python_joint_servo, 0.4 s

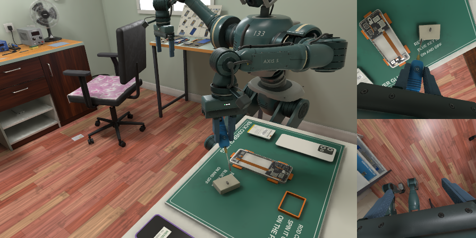R joints -26 135 40 109 -51 82 -138, 398 -251 193, 0 0 -100, 0 -100 0, 110. L joints 107 44 -104 67 97 -93 -92, 569 357 103, 3 8 -100, 92 -40 -1, 29. Torso joints 254. Base. Camera 967 781 492, -45 -75 -49, -84 54 -5
right.servo_j([-0.453, 2.359, 0.701, 1.895, -0.885, 1.437, -2.415])
right.gripper.move(0.110)
left.servo_j([1.863, 0.771, -1.815, 1.165, 1.693, -1.620, -1.613])
left.gripper.move(0.029)
torso.move(0.254)
base.move(0.000, 0.000, 0.000)

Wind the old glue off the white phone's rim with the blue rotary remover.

right.servo_j([-0.453, 2.357, 0.701, 1.895, -0.885, 1.437, -2.416])
left.servo_j([1.817, 0.704, -1.810, 1.005, 1.679, -1.594, -1.703])
left.gripper.move(0.000)
